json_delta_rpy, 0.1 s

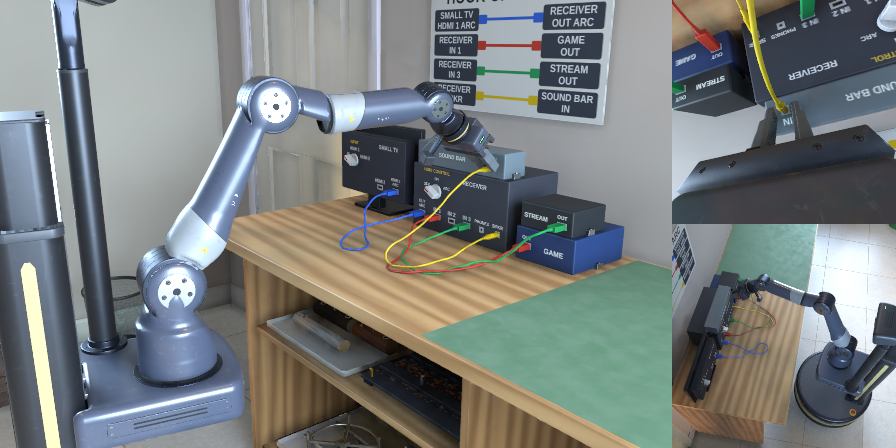R 760 27 200, 74 16 -65, -21 98 0, 24. Base. Camera -114 -1179 478, 38 89 -27, 92 -40 -1

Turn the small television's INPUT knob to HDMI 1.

{"arm": {"position": {"x": -1.6, "y": -1.1, "z": 1.2}}}
